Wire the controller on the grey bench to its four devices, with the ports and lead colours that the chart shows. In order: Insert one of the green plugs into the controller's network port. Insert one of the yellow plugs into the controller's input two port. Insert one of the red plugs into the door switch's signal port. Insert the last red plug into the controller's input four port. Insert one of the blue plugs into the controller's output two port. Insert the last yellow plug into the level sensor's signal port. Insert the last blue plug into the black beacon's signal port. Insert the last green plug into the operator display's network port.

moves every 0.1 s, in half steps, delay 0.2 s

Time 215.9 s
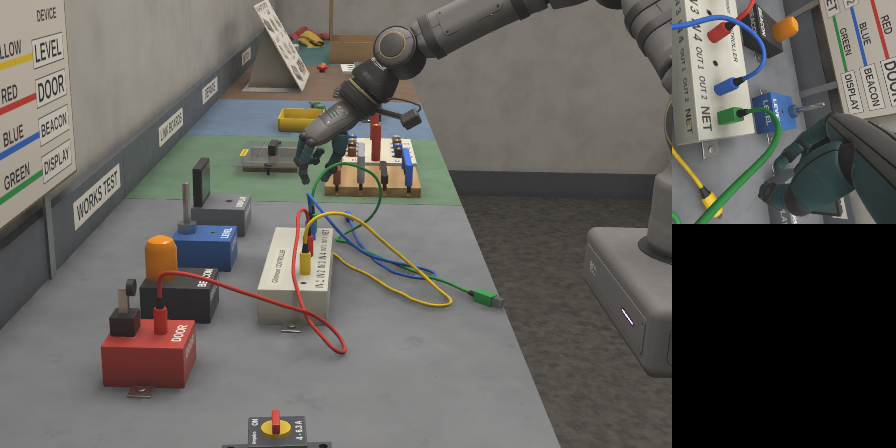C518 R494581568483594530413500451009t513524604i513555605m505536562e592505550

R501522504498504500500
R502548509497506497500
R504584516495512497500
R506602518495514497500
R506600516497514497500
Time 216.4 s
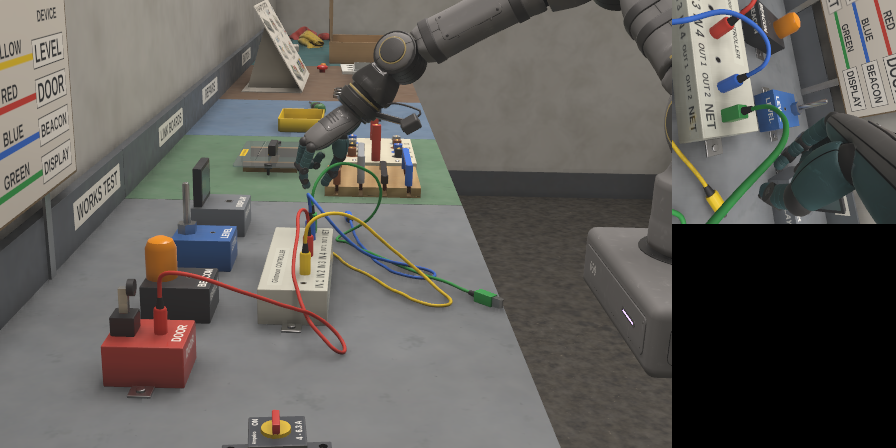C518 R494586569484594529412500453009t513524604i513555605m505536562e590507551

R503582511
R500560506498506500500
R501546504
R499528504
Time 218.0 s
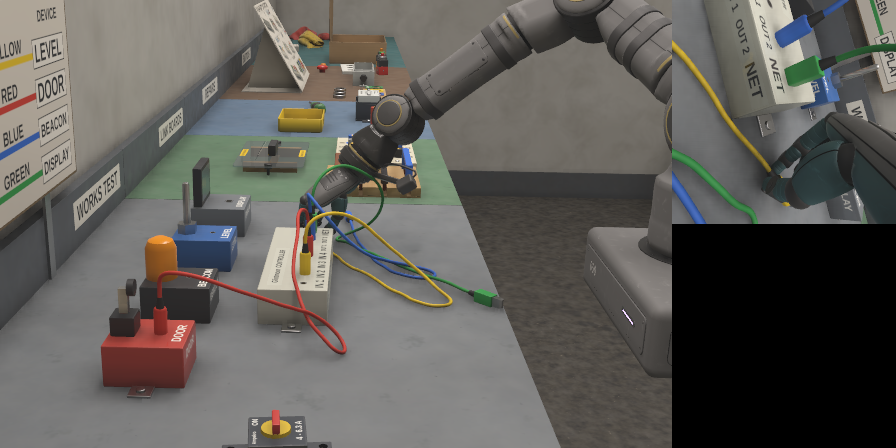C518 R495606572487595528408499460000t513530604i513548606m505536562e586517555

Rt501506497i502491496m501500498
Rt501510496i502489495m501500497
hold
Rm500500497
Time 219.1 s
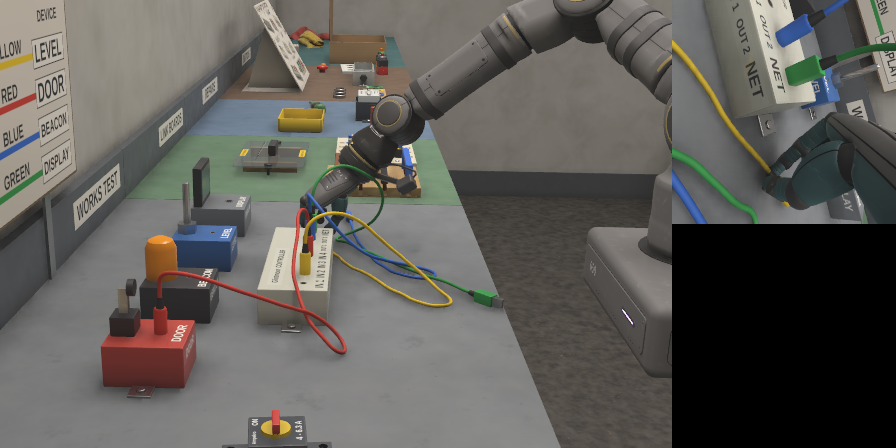C518 R495606572487595528408500460000t513530604i514546605m506536555e586517555

R489430512483510492500t501508497i501492497m500501498
R482418514466520487500t501505499i501495499
R474416514452528484500t501504499i501496499m500501501
R468418511444532484500m500500502
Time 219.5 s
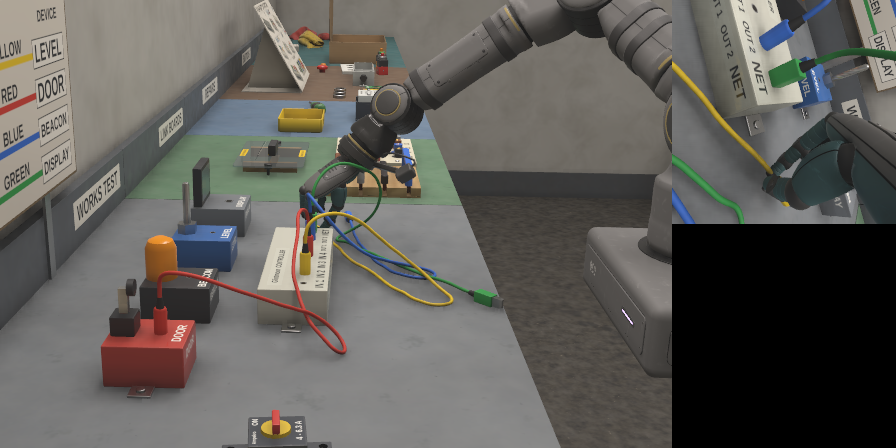C518 R494599573491597524407500463000t513530604i514546605m506537553e586514554

R463426507442532484500
R458434504441534488500m500500502
R453444499441534489500
R448454493440534493500
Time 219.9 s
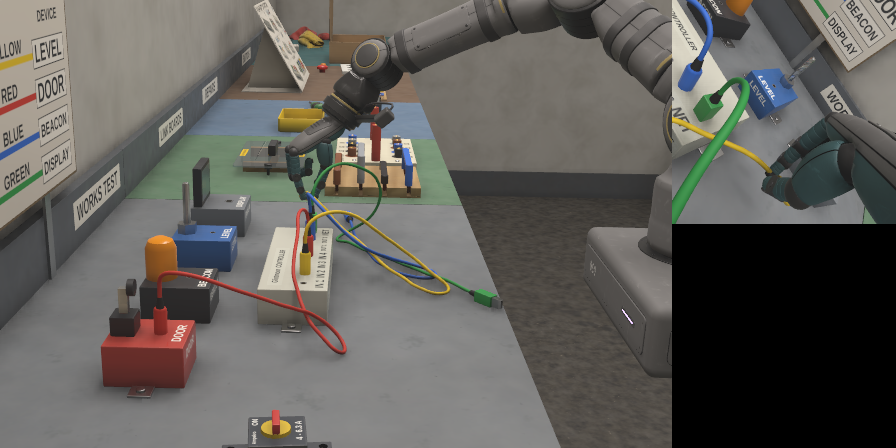C518 R489586574501600493402500480000t513530604i514546606m506537555e580518553

R446464487439532497500
R445472480440532500500
R445480472439534504500
R447486464441534506500
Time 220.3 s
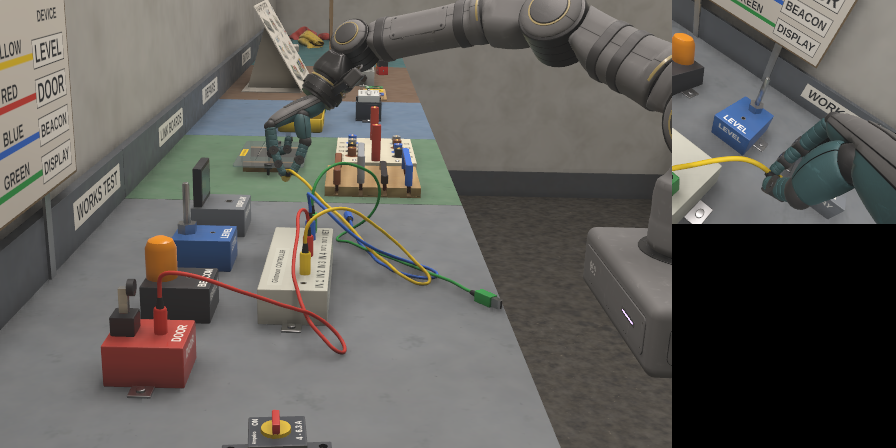C518 R481578572500591459400500500000t513530604i514546606m506537556e571529552

R449494458440534508500
R449500455441534512500t501506498i500494498
R450508451441534514500t502507498i501493498m500500499
R451516449442534517500t502506498i501494498
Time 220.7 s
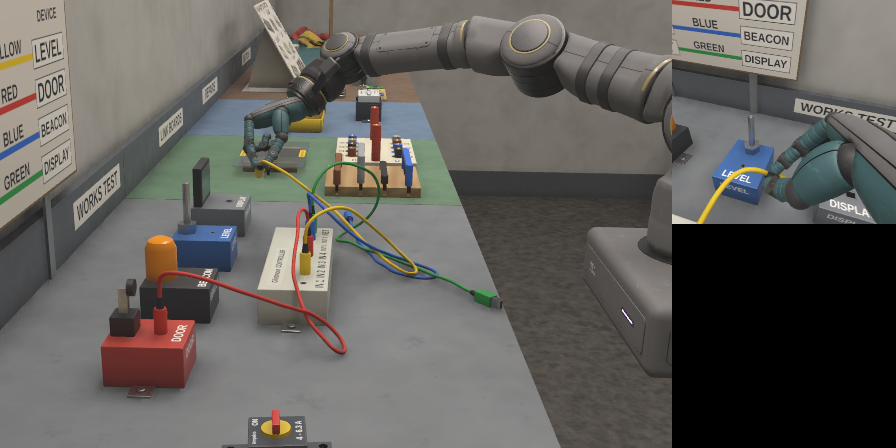C518 R471575565487572432402500519000t513530604i514546606m506537556e569536551

R455528450444532519500t501504499
R458540453450530520500
R468546461465522516500
R478544472481514510500m500500501
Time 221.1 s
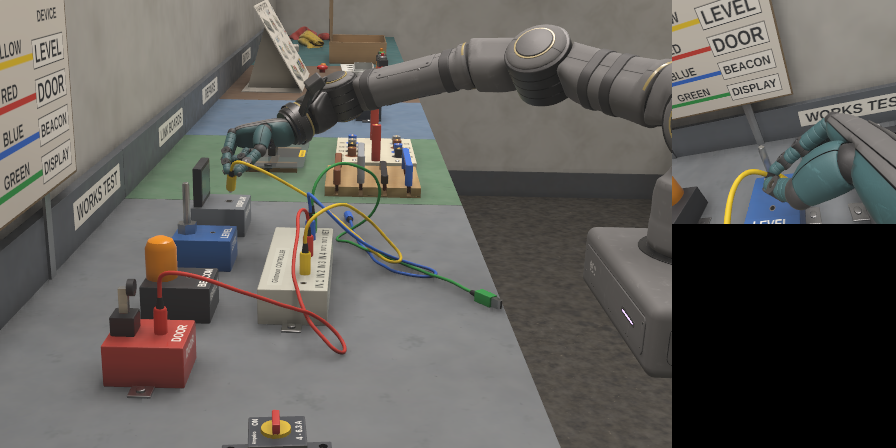C518 R462577556467544416407500537000t512530604i514546606m506538555e572541555

R489532485
R496518493498502501500
hold
hold
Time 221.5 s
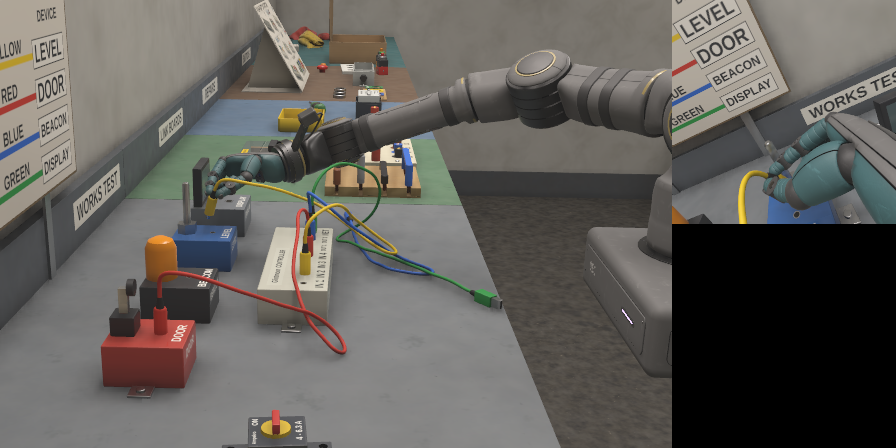C518 R459584552458531415410500545000t512530604i514545605m506537556e572547555

hold
R503502495498500493500
R506508491495500486500e505492503
R509512490493500486500
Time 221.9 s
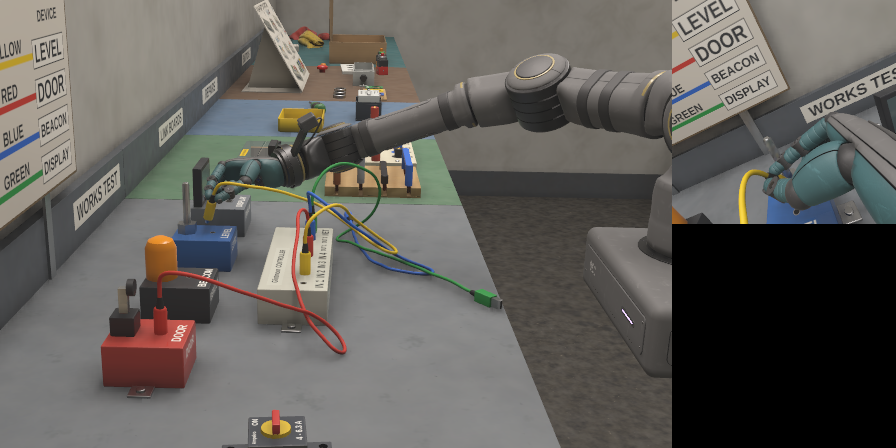C518 R459584551458531415410501545000t512530604i514545605m506538556e572547555

R508514492495500488500
R505514495
R502512499
R500510500
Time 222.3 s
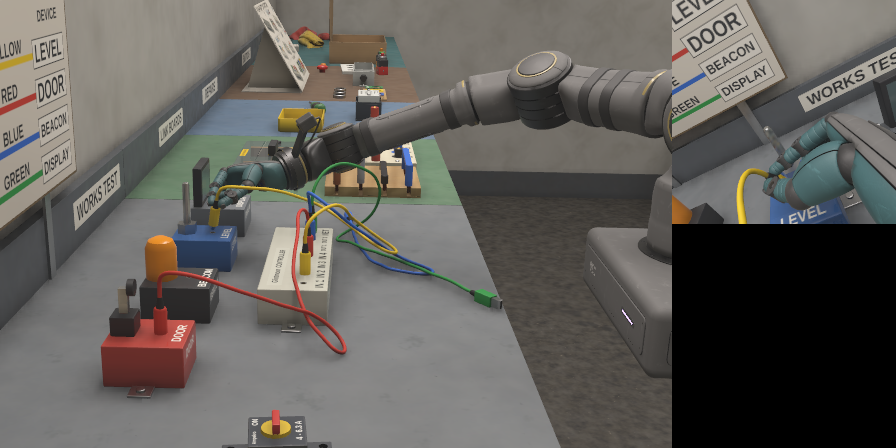C518 R460586550460531414411508544000t512530604i514545605m506538556e573546556

hold
hold
Rt501507499i500493498
Rt501508498i501492497m500500499
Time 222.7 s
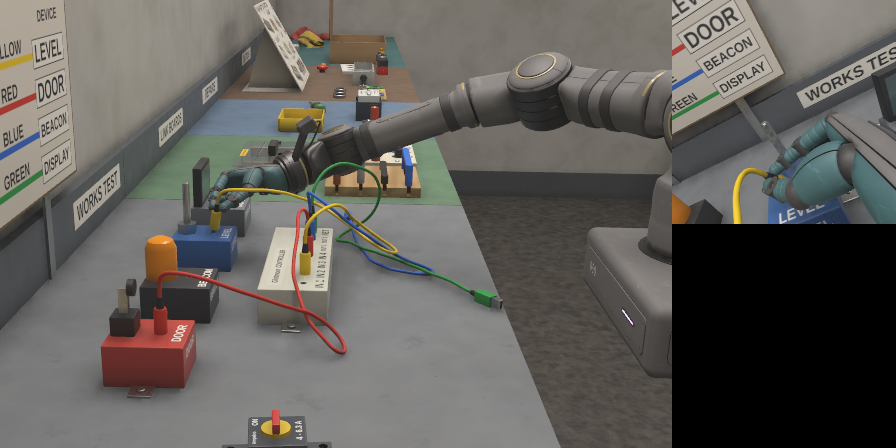C518 R460587550460531414411509544000t512529604i514545605m506538556e572547556

Rt501509498i501491497m500500498
Rt502511496i502490496
R498502501t502512496m500500498
R497502503
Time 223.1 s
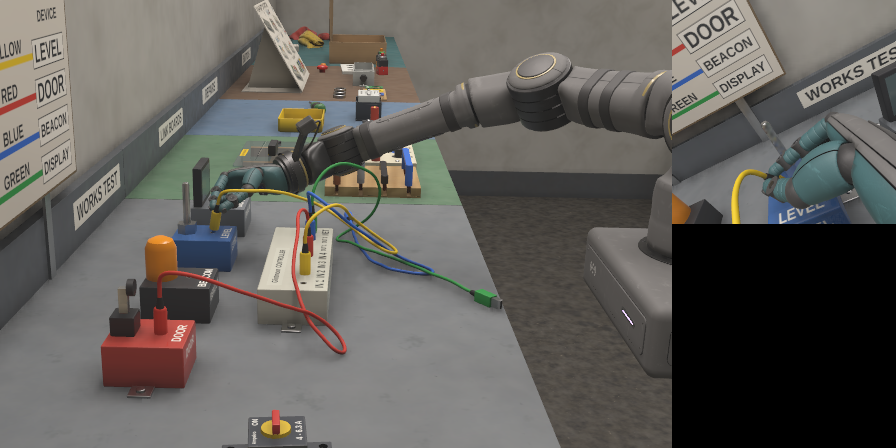C518 R460587550460531414411509544000t512529605i514544605m506538554e572547556

R494500507t502511497
R492500506
R492500508
R492500508t501508498i500494498
